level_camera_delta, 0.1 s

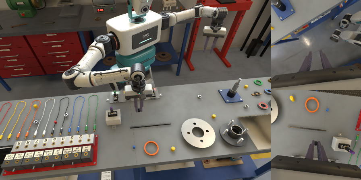R -1 703 519, 0 100 -1, -100 0 -6, 13. L 495 655 986, 0 100 0, -97 0 25, 34. Base. Camera 797, -2 73 68, 100 3 0

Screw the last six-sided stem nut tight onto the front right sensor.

R503495538501465501487 L500500500 B500500500
